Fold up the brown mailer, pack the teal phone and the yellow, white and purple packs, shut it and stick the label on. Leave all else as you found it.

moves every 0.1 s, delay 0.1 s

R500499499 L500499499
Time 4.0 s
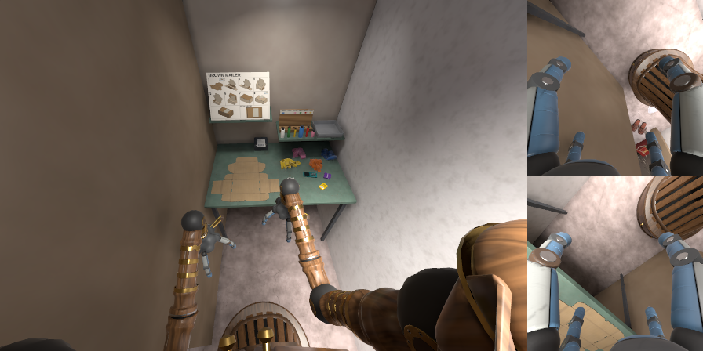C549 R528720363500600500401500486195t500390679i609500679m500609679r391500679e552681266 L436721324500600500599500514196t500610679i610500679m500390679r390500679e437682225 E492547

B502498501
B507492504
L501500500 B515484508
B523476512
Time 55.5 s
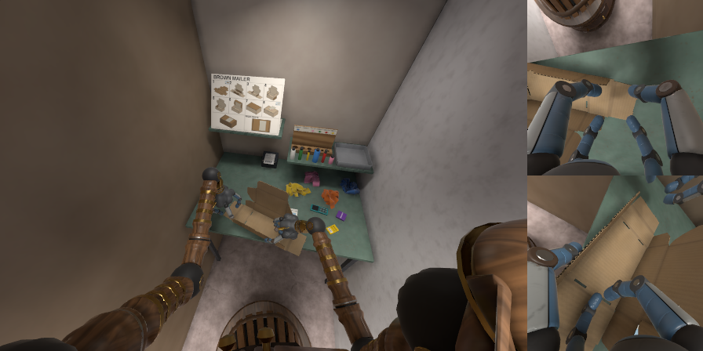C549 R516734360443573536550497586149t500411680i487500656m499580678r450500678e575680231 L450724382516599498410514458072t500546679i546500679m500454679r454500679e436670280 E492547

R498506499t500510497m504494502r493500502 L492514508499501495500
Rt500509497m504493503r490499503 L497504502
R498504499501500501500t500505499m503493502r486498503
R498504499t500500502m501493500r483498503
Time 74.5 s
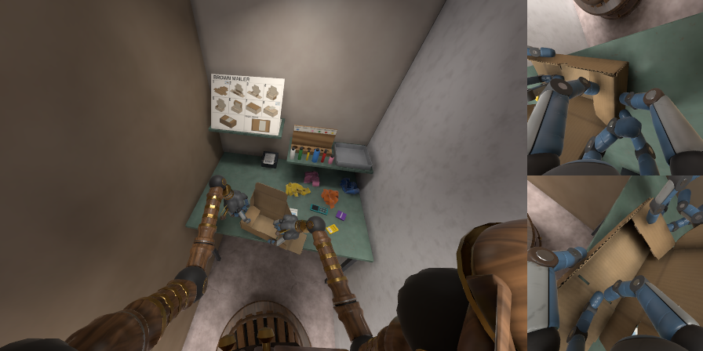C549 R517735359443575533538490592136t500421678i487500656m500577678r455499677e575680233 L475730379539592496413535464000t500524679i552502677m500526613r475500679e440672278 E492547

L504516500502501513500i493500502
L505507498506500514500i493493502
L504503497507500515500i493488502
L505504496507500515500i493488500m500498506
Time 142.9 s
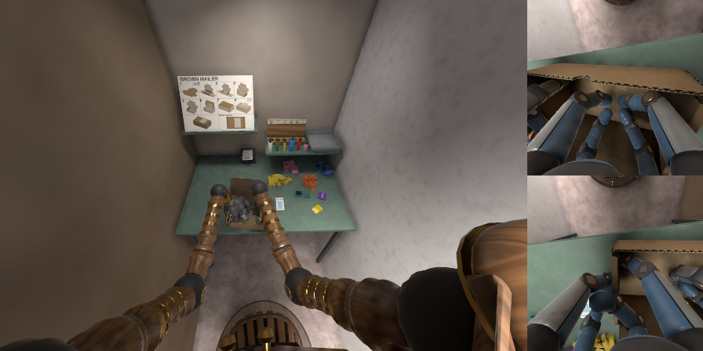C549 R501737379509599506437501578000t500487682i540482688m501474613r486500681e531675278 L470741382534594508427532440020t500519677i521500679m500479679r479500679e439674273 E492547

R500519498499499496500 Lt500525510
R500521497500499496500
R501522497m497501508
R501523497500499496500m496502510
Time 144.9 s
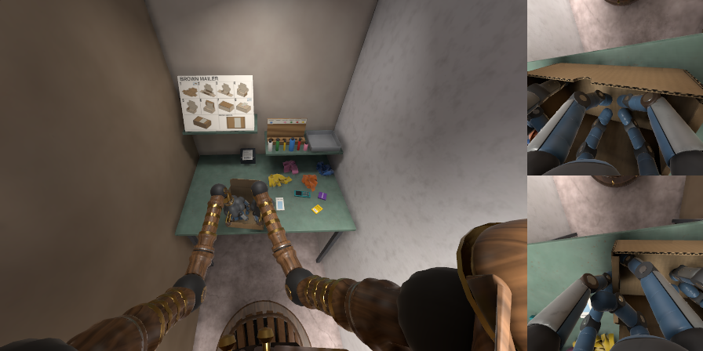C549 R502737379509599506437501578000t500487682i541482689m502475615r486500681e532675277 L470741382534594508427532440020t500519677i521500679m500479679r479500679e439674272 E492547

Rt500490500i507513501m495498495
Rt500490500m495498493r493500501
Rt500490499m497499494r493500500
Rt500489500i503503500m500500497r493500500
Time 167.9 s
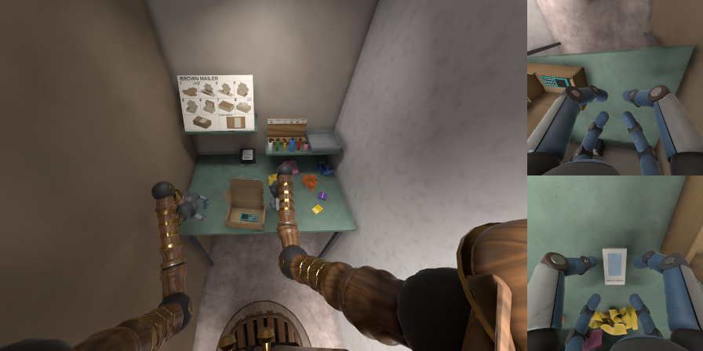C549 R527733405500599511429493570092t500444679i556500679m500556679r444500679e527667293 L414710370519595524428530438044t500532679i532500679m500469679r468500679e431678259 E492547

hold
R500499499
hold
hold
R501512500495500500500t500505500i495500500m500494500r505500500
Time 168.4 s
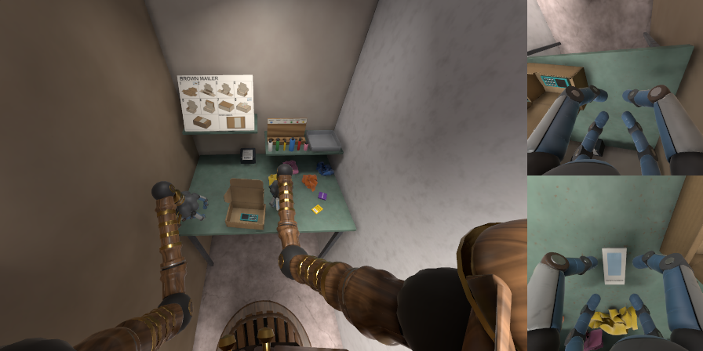C549 R527733405500599511429493570092t500444679i556500679m500556679r444500679e527667293 L414710370519595524428530438044t500532679i532500679m500469679r468500679e431678259 E492547

R500523500492500500500
R500522500493500500500t500505500i495500500m500494500r505500500
R500514499496500500500t500505500i495500500m500494500r505500500
R501507498498500500500t500505500i495500500m500494500r505500500
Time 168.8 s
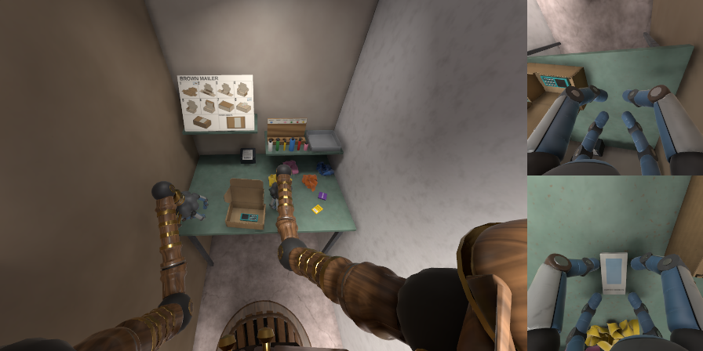C549 R527740405500600502429499570082t500449679i552500679m500550679r448500679e527664299 L414710370519595524428530438044t500532679i532500679m500469679r468500679e431678259 E492547

R501502498t500505500i495500500m500494500r505500500
R501501498t500505500i495500500m500494500r505500500
Rt500501500i499500500m500498500r501500500
Rt500504498i495500498m500493497r505500498
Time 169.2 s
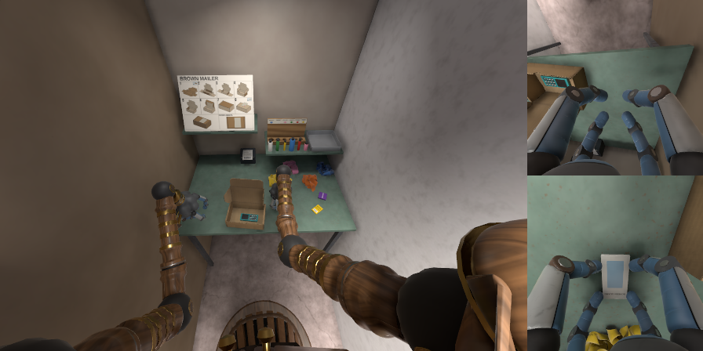C549 R527742405500600500429500570072t500454679i547500679m500546679r453500679e527663301 L414710370519595524428530438044t500532679i532500679m500469679r468500679e431678259 E492547

R501502499t500505498i493500498m500491497r507500498
Rm500492497
Rm499494498r506501498
Ri495498499r505502499
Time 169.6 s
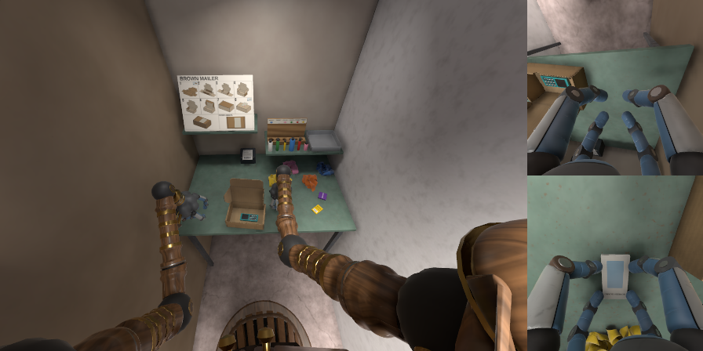C549 R527742405500600500429500570068t500455679i545501678m501543678r455499678e527663301 L414710370519595524428530438044t500532679i532500679m500469679r468500679e431678259 E492547

Rm498495499
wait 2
Ri495497499m497495499r504503499
hold
R501498498
R501495498
R501493498502500500500i496496499
R501491499503500500500t500504499i495501498m500493498r507500498
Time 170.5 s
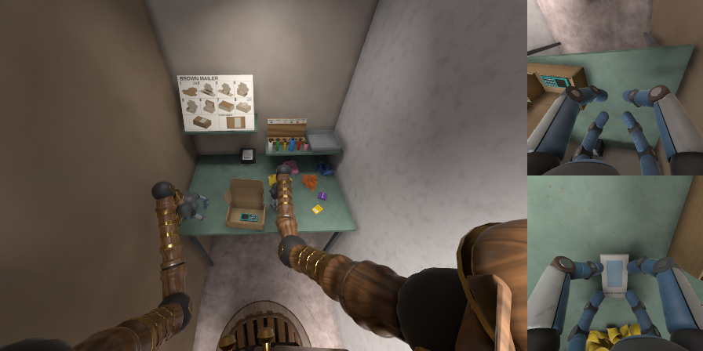C549 R527741405500600500429500570063t500458678i542499678m500542678r456500678e527663301 L414710370519595524428530438044t500532679i532500679m500469679r468500679e431678259 E492547

R500486498504500500500t500504499i494501498m500492498r508500498
R500481498506500500500t500505498i493501497m500491497r509500497
R501474497509500501500t500505499i492499498m499491497r509501497e500509483
R501471497510499501500
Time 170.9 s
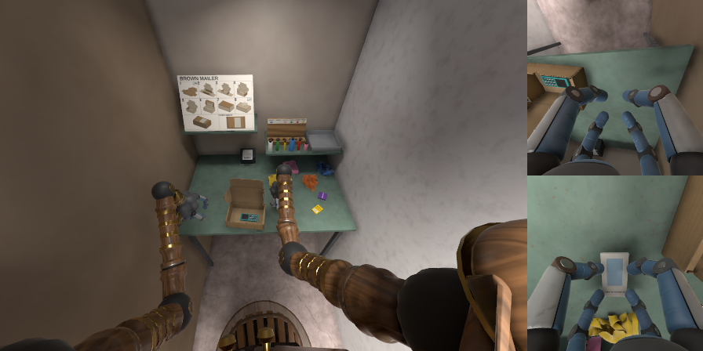C549 R527734405500600509429494570060t500460677i541501677m502539678r459498678e527666295 L414710370519595524428530438044t500532679i532500679m500469679r468500679e431678259 E492547

R501481498506500500500
R500494499t500505498
R500499500500500500500
hold
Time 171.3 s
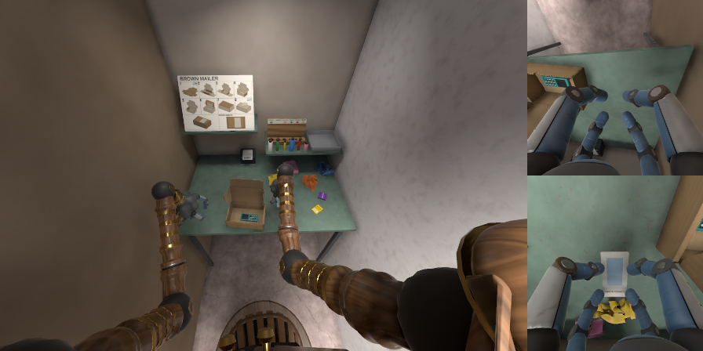C549 R527728405500599516429489569059t500460678i540502678m503539678r459497677e528669290 L414710370519595524428530438044t500532679i532500679m500469679r468500679e431678259 E492547

R501496499501500500500
R503477500506500500500
R507459503510500500500
R518464515509500500500
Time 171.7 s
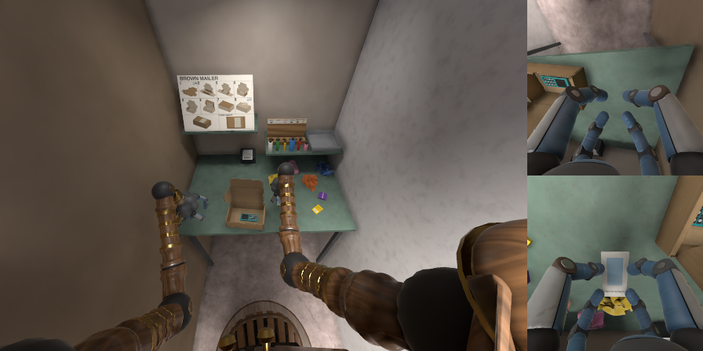C549 R527721405500598522429485568058t500460678i540502678m503538677r460497677e528670287 L414710370519595524428530438044t500532679i532500679m500469679r468500679e431678259 E492547

R529480526505501500500
R533493514
R529498490500502500500e507504495
R516499466e512514473
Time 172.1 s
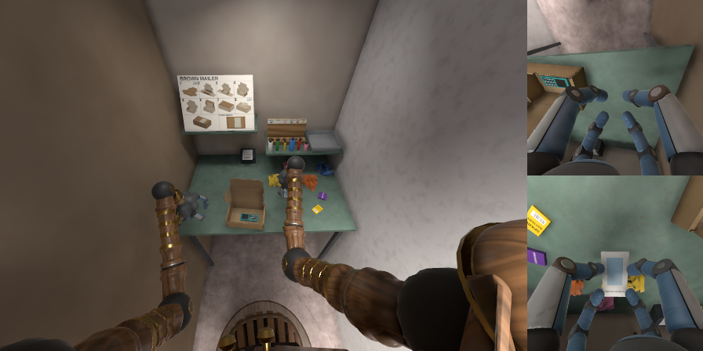C549 R539713412500596528430480568058t500460678i540503678m503538677r460497677e530669291 L414711370519595524428530438044t500532679i532500679m500469679r468500679e431678259 E492547

R502499450500501500500e519520459
R497499444500501500500e525520454
R496500444
R495502445499501500500
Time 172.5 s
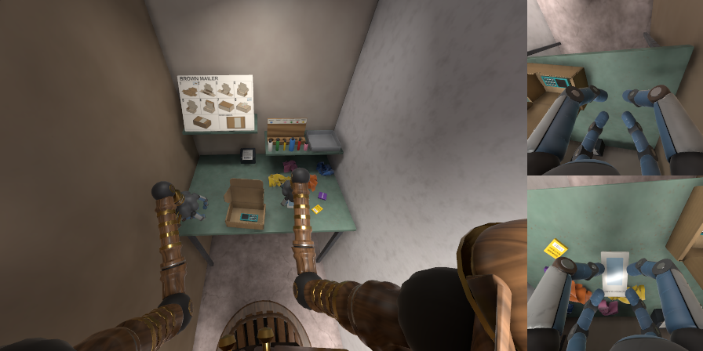C549 R540713391501596529431480569058t500460678i540503678m503538677r460497677e539677274 L414710370519595524428530438044t500532679i532500679m500469679r468500679e431678259 E492547

R494503446
R489502447498501501500
R482501451498501501500
R469501462498501501500
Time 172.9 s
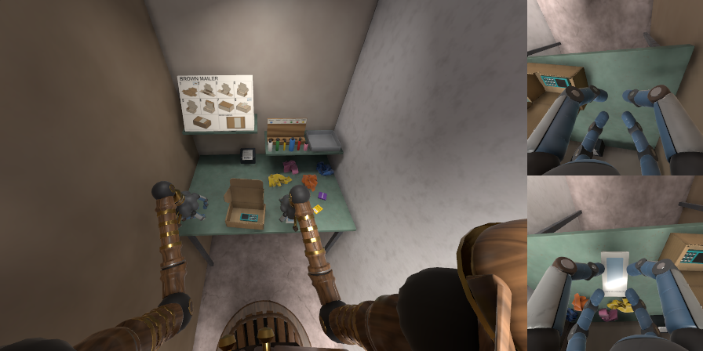C549 R536713368502596529432480571058t500460678i539502678m503538677r460497677e558682255 L414710370519595524428530438044t500532679i532500679m500469679r468500679e430678259 E492547

R456501476498501501500
R448500491498501500500
R445500501499501500500
R445500506499501501500
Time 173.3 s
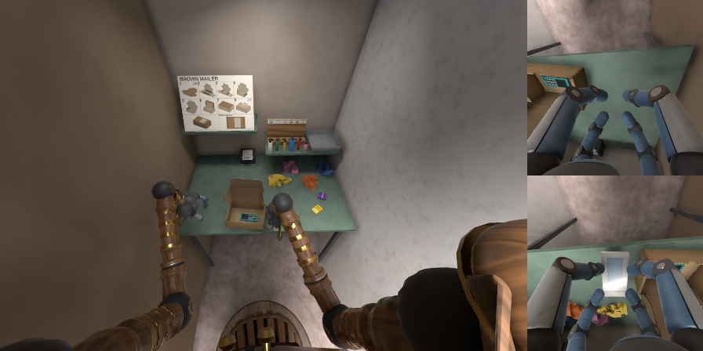C549 R516714360502596527434481572058t500460678i539502678m503538677r460497677e560682252 L414710371519595524428530438044t500532679i532500679m500469679r468500679e430678260 E492547

R446500506
R447500506500501500500
R449501509500501500500
R456506516498500501500e456490519
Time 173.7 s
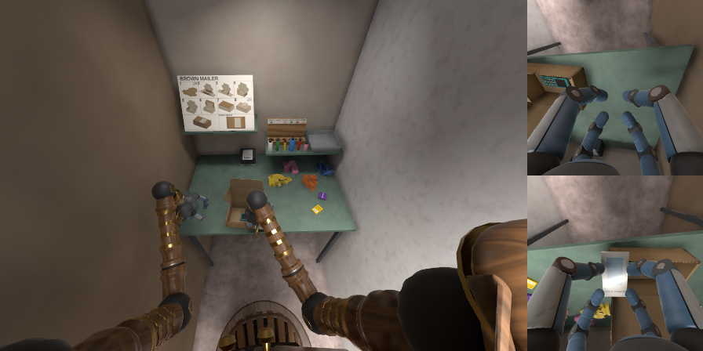C549 R493714364503596526435482574058t500460678i539502678m503538677r460497677e545681260 L414710370519595524428530438044t500532679i532500679m500469679r468500679e431678259 E492547

R464511524496500501500e456487522
R473516529494500501500
R483520532493500501500
R491525524492500502500
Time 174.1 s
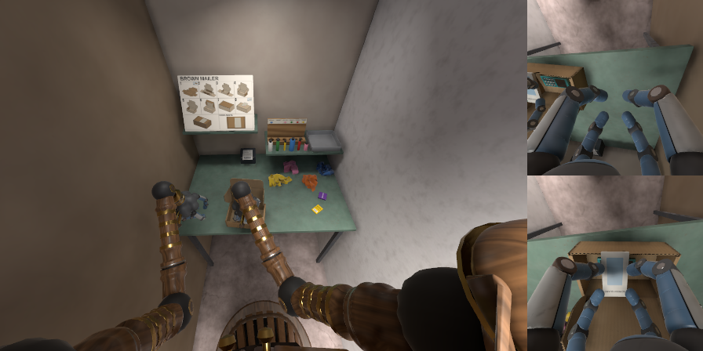C549 R478720375503598518435488575058t500461678i539502678m503538677r460497677e526675270 L414710370519595524428530438044t500532679i532500679m500469679r468500679e431678259 E492547

R496528515491500502500
R500528507491500502500
R502526502492500501500
R502520500495500501500
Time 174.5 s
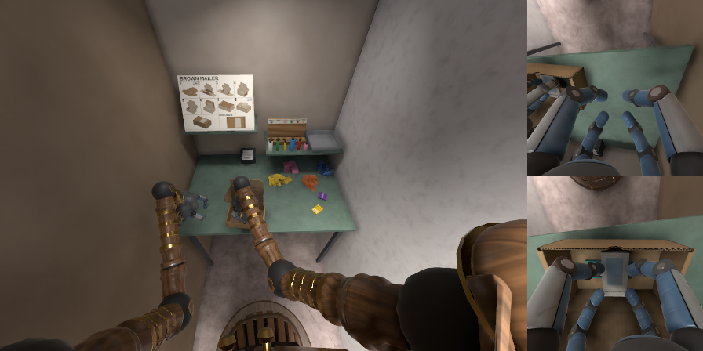C549 R475733380501600504436498576058t500461678i539503678m503538677r460496677e517669281 L415710370519595524428530438044t500532679i532500679m500469679r468500679e431678259 E492547

R502512500498500501500
R502505499499500501500
hold
L501499499
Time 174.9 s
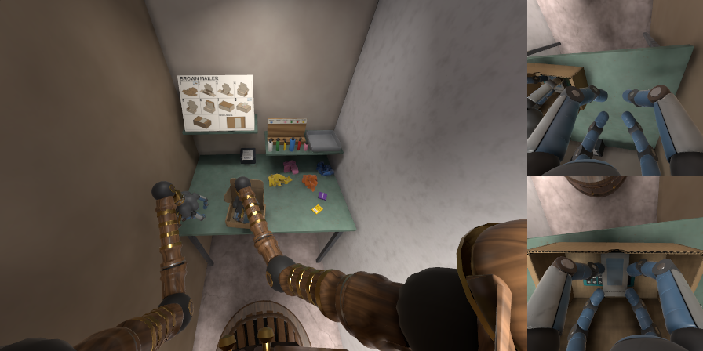C549 R475738380500600499435501576058t500461677i539503678m503538677r460496677e516667284 L414710370519595524428530438044t500532679i532500679m500469679r468500679e431678259 E492547

hold
Rt500504499
Rt500502499i497497498m497496498r504504499
Rt500498500i501497500m497502500r499504500
Rt500495501i505497501m497506501r496504501
Rt500495502i505497502m496506502r495504502
R501496499501500500500t500495502i505498502m497505502
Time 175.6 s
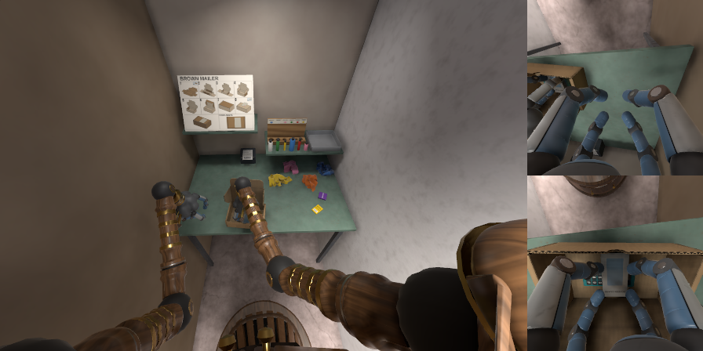C549 R475738380500600500436500576064t500458678i542501678m501542678r458499678e516667284 L414710370519595524428530438044t500532679i532500679m500469679r468500679e431678259 E492547

R501490499503500500500t500497501i503498501m498504501r497502501
R501478498508500499500t500499500i501500500m500501500r499500500
R501466495513500499500t500501500i499500500
R500462486514500499500m501499500r501499500
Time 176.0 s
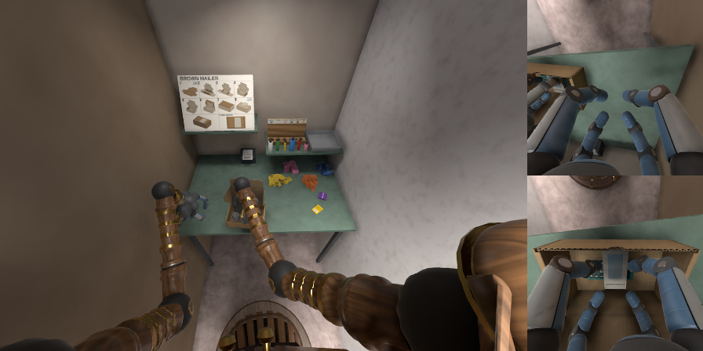C549 R476731380501600508436494576071t500455679i545500679m499546679r455501679e518669281 L415710370519595524428530438044t500532679i532500679m500469679r468500679e431678259 E492547

R499464477513500499500
R498468468511500499500
R497473464508500499500
R499484476504500499500
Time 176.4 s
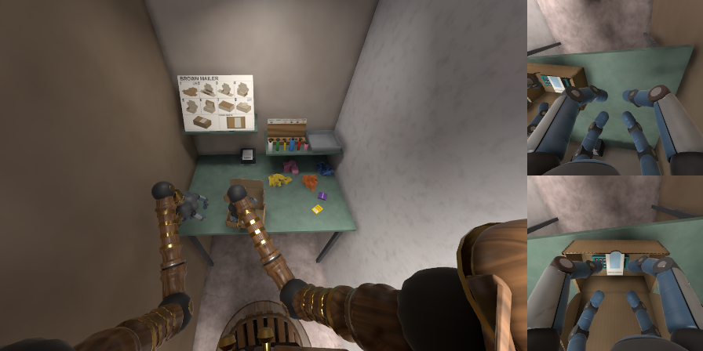C549 R475716370502596527435481574070t500456679i544500679m500545679r456500679e527676269 L414710370519595524428530438044t500532679i532500679m500469679r468500679e431678259 E492547

hold
hold
R501500500
hold
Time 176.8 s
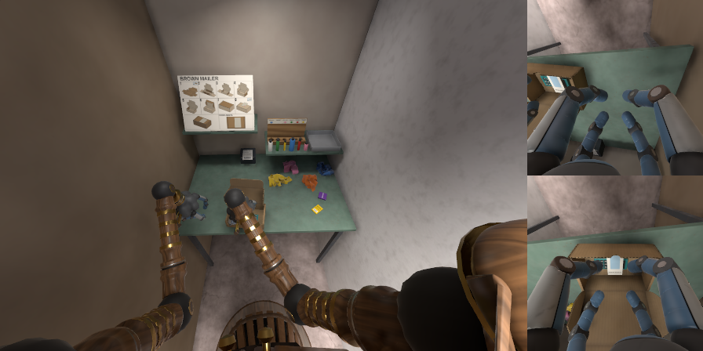C549 R474713367503596529435480573070t500456679i544500679m500545679r456500679e531677265 L414711370519595524428530438044t500532679i532500679m500469679r468500679e431678259 E492547

hold
R502499498
R502498498
hold
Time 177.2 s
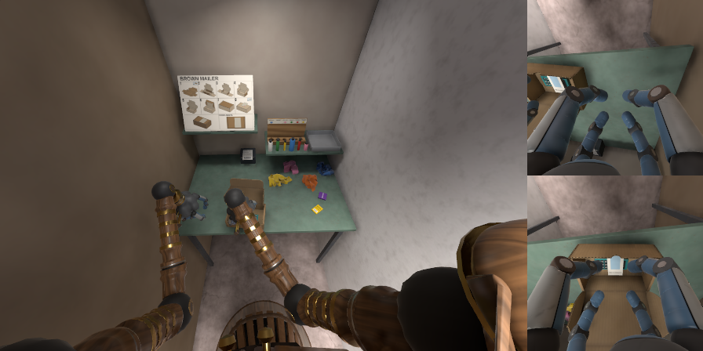C549 R474713366503596529435480573070t500456679i544500679m500545679r456500679e531677265 L414710370519595524428530438044t500532679i532500679m500469679r468500679e431678259 E492547

hold
R501500499
hold
R513499497500499500500t500502500i498500500m500498500r502500500
R535499494500497500500
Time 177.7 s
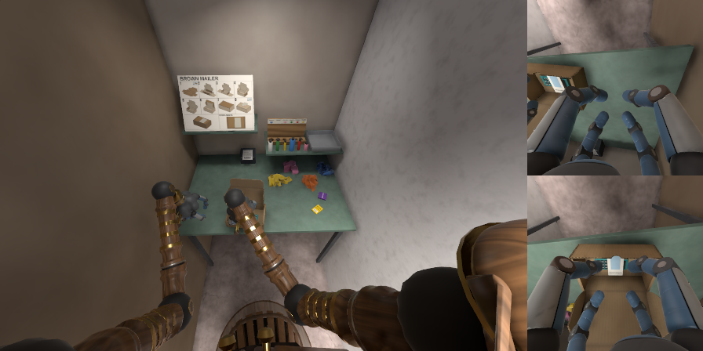C549 R475713366503596529435480573069t500456679i544500679m500545679r456500679e531677265 L414710370519595524428530438044t500532679i532500679m500469679r468500679e431678259 E492547

R551500492500496501500r501500500
R556501491500495501500
R555501491500495500500
R553501491500495500500
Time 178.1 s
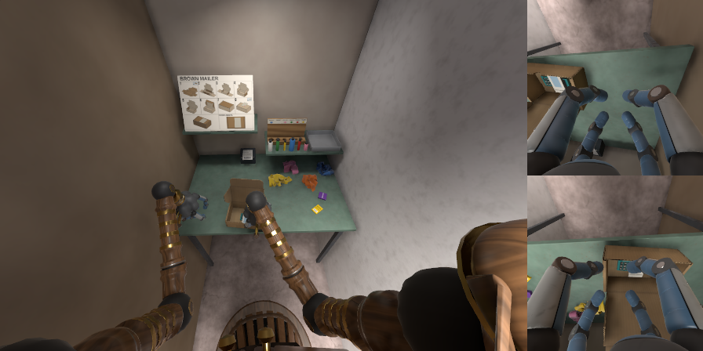C549 R496713363500596529430479569066t500458679i542500679m500543679r457500679e545681259 L414710370519595524428530438044t500532679i532500679m500469679r468500679e430678259 E492547

R553500492500495500500
R553500492500495499500
R553501494500495499500e531500486
R554501499500496500500e527499489
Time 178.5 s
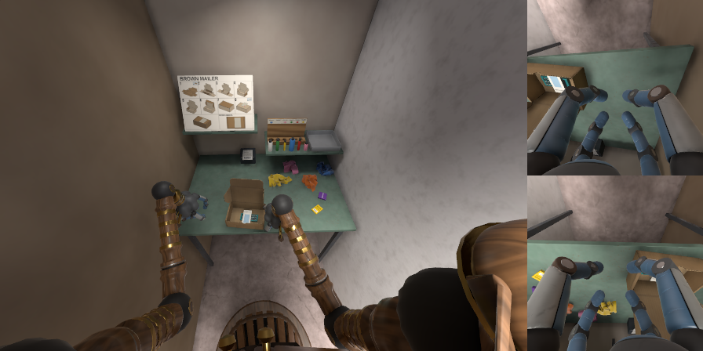C549 R520713359498596530425479563066t500458679i542500679m500543679r457500679e561682251 L414710370519595524428530438044t500532679i532500679m500469679r468500679e430678259 E492547

R553500506499495500500e515499494
R551500515500495500500
R546501523500495500500
R542501530500495499500
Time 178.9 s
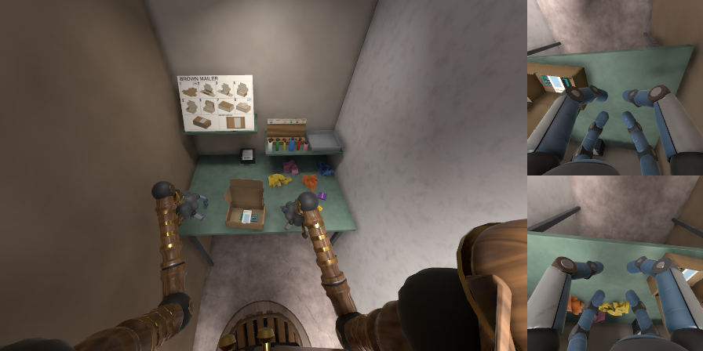C549 R542714364495596529420479557066t500458679i542500679m500543679r457500679e569682248 L414710371519595524428530438044t500532679i532500679m500469679r468500679e430678260 E492547

R539500535500496499500
R538499537501496499500
R537499537501496499500
R537500537501496499500
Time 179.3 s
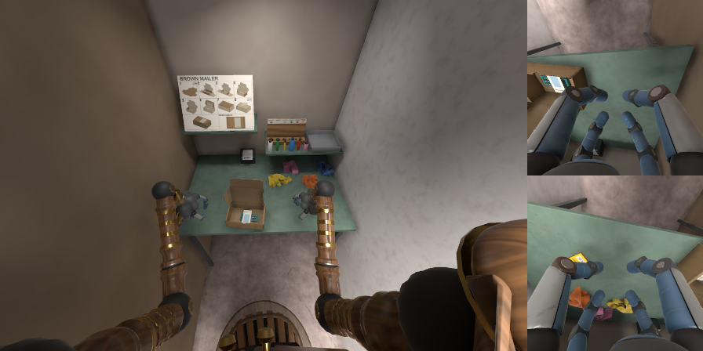C549 R560714380493596528416479550066t500458679i542500679m500543679r457500679e555682260 L414710370519595524428530438044t500532679i532500679m500469679r468500679e430678259 E492547

R537500538501496499500
R538499538501496499500
R537498538501496498500
R537499538501496498500e495477554
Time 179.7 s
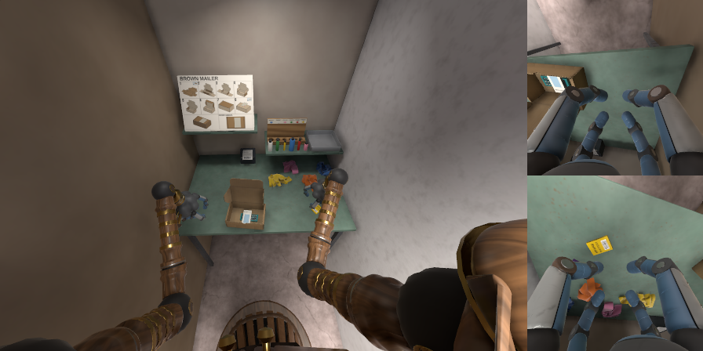C549 R577715396490596527413478544066t500458679i542500679m500543679r457500679e543676282 L414710370519595524428530438044t500532679i532500679m500469679r468500679e430678259 E492547

R537500538500496498500
R536500538500496498500
R532507534498497497500
R526519527495498496500
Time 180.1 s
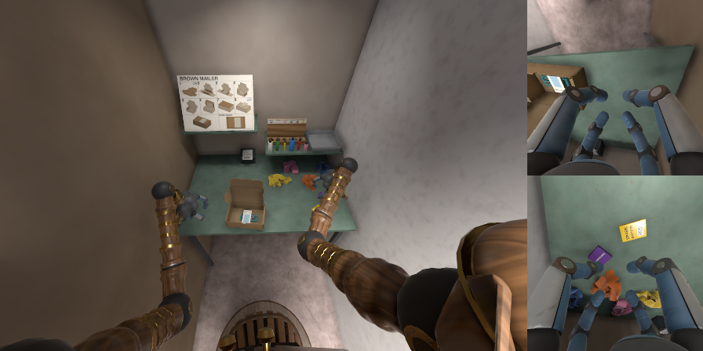C549 R593716413489596525410479538066t500458679i542500679m500543679r457500679e545665305 L414710370519595524428530438044t500532679i532500679m500469679r468500679e430678259 E492547

R516530518492498495500
R506537509490499494500
R500530502491500494500
R498513499
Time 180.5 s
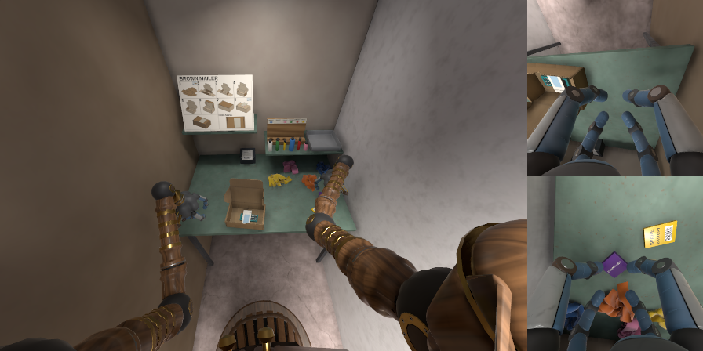C549 R599731419493599511408490537066t500458679i542500679m500543679r457500679e553655319 L414710370519595524428530438044t500532679i532500679m500469679r468500679e430678258 E492547

hold
hold
hold
hold
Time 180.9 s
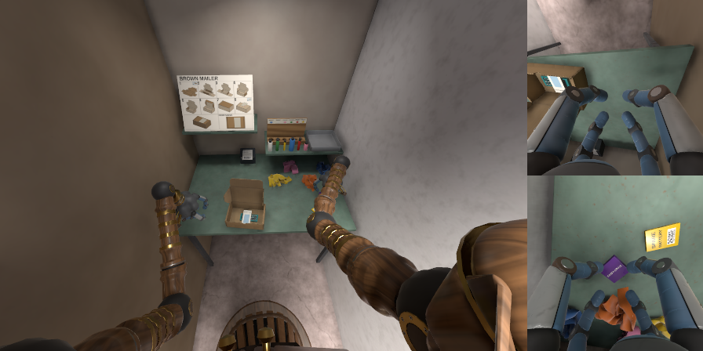C549 R599732419496599510408492537066t500458679i542500679m500543679r457500679e553655320 L414710370519595524428530438044t500532679i532500679m500469679r468500679e430678259 E492547

R498500500
hold
hold
hold
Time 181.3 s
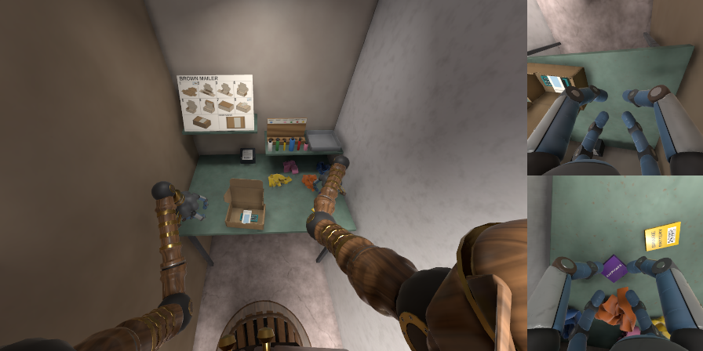C549 R598733420496599510408493537066t500458679i542500679m500543679r457500679e553655320 L414710370519595524428530438044t500532679i532500679m500469679r468500679e430678258 E492547

R499511500496501498500t500506500i494500500m500494500r505500500
R499522501493501497500
R500521501494500497500t500506500i494500500m500494500r505500500
R500514500496500498500t500506500i494500500m500494500r505500500
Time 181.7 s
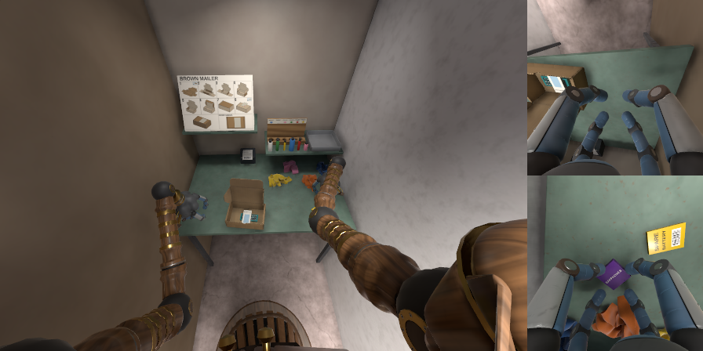C549 R598739420499600503408498538055t500463679i538500679m500538679r461500679e556652323 L414710370519595524428530438044t500532679i532500679m500469679r468500679e430678259 E492547

R499507499t500506500i494500500m500494500r505500500
R499502499t500500499i494500500m500494500r505500500
R499501498i499500499m500499499r506500500
Rt500506498i494501497m500494497r504500498
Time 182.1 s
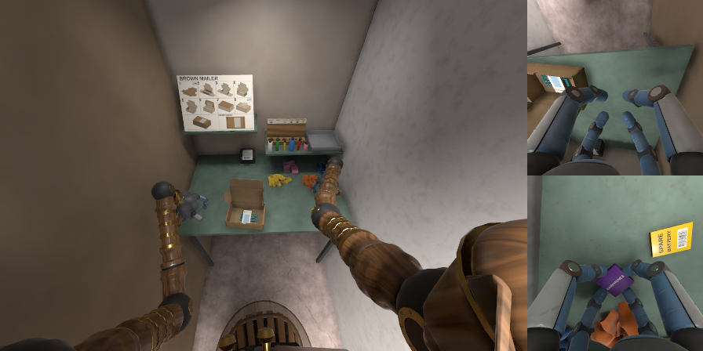C549 R598742420500600500408500538049t500465679i534499680m500534680r465500680e558649326 L414710370519595524428530438044t500532679i532500679m500469679r468500679e430678259 E492547

Rt500510498i491501496m500491496r508501496
Rt500511496i486501494m500486494r512500494
Rt500510496
Ri487500495
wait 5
R499500498500500500500
R499497498e499496504
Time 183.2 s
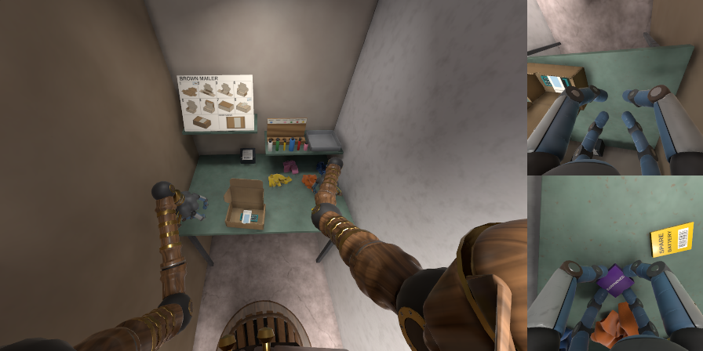C549 R598742420500600500408500538047t500468679i533500679m500534679r466500679e558649326 L414710370519595524428530438044t500532679i532500679m500469679r468500679e430678259 E492547

R500495498e497497503
R500492499502500501500e497500500
R500489498503500501500
R499484497504500501500
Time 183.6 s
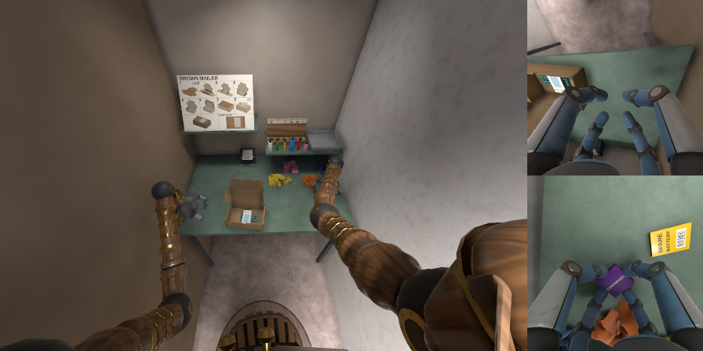C549 R599741420499600501408499539047t500468679i533500679m500534679r466500679e556649325 L414710370519595524428530438044t500532679i532500679m500469679r468500679e430678258 E492547

R500480497505500502500
R500474498508500504500
R500471497509500504500
R500481498506500502500
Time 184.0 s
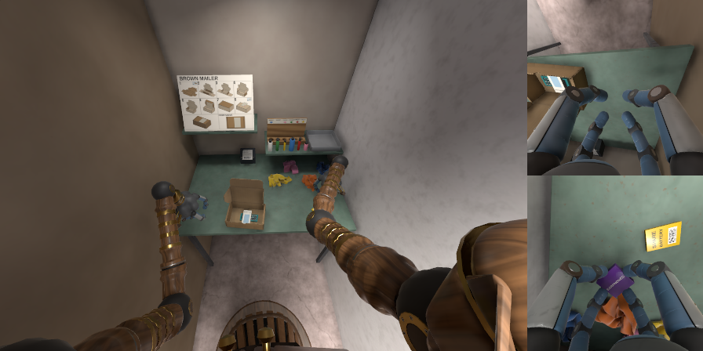C549 R598732420496599510408493538047t500468679i533500679m500534679r466500679e552654320 L414710370519595524428530438044t500532679i532500679m500469679r468500679e430678258 E492547

hold
R500500499
Ri487499495m502486495r512500495
hold
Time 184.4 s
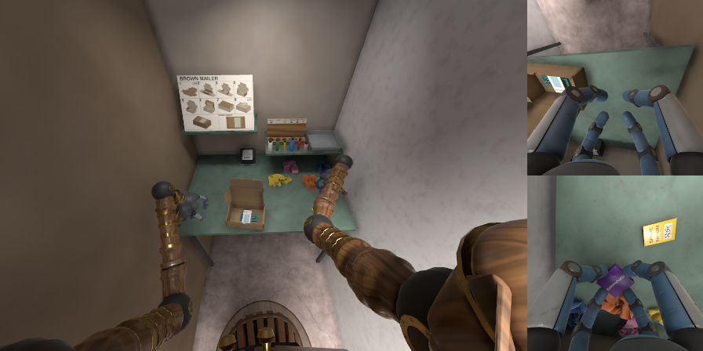C549 R599727420494599515408489538047t500468679i533500679m500534679r466500679e551656318 L414710370519595524428530438044t500532679i532500679m500469679r468500679e430678259 E492547

hold
R498476496505500503500
R494456491510501505500e487509486
R482462478509502503500
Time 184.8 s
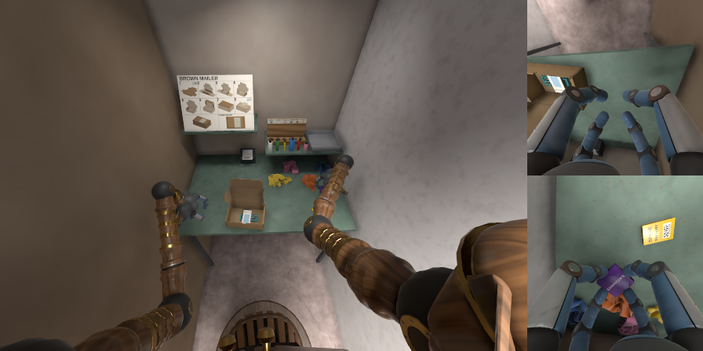C549 R598724419493598518408486537047t500468679i533500679m501534679r466500679e550657316 L414710370519595524428530438044t500532679i532500679m500469679r468500679e430678258 E492547

R469479467504504502500
R463492462501505501500
R462498461500505501500
R462501460499505501500e492521454
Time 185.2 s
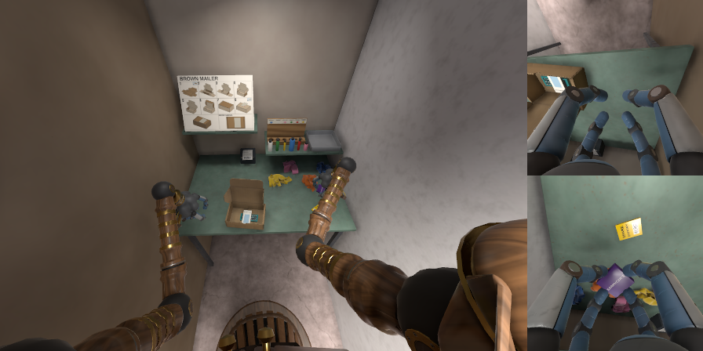C549 R587712408492596528411480541047t500468679i533500679m501534679r466500679e542668300 L414710370519595524428530438044t500532679i532500679m500469679r468500679e430678259 E492547

R462501460499505501500i486500494m500486494r512498495
R461501459499504501500
R462501459498504501500
R462501460498505501500
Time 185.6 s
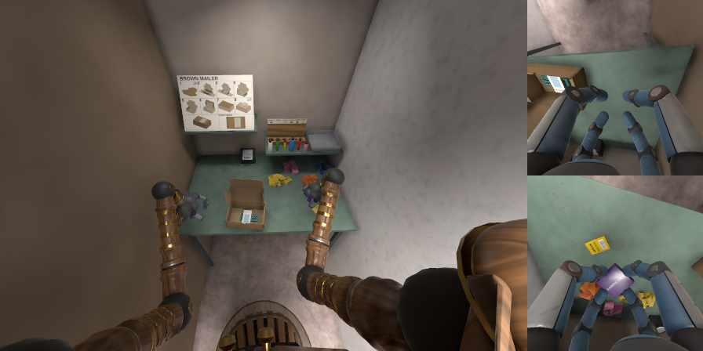C549 R570713390494596528414480548046t500468679i533500679m500534679r466500679e543677276 L414710370519595524428530438044t500532679i532500679m500469679r468500679e430678259 E492547

R461501460499505501500
R461501460499504501500
R461501460498504502500
R458501464498505502500
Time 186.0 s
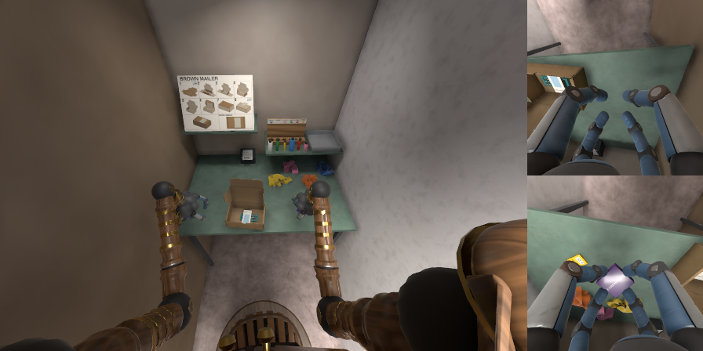C549 R553713374497596528419481555046t500468679i533500679m500534679r466500679e559682256 L414710370519595524428530438044t500532679i532500679m500469679r468500679e430678259 E492547

R455501469499505501500
R451500477499505501500
R447500486498505501500
R445500496498505501500
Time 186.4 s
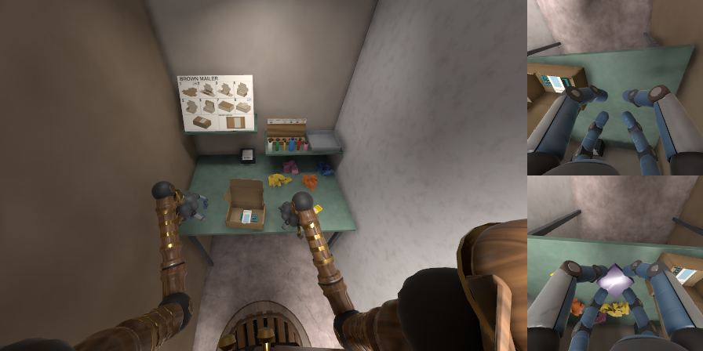C549 R533713361498596528424481562046t500468679i533500679m500534679r466500679e567682249 L414710371519595524428530438044t500532679i532500679m500469679r468500679e430678260 E492547

R445500502499505500500
R446500505499505500500
R446500506499505500500
R447499507500505501500
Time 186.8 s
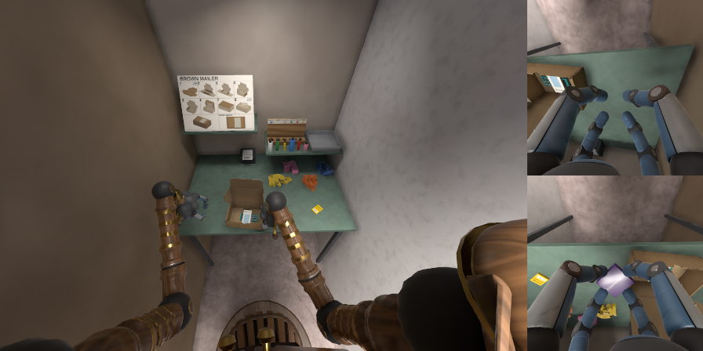C549 R509714361500597526429482568046t500468679i533500679m500534679r466500679e554682256 L414710370519595524428530438044t500532679i532500679m500469679r468500679e430678259 E492547

R448500508500505501500e456493514
R453505513498504500500
R459510520497503500500
R471514528495502501500
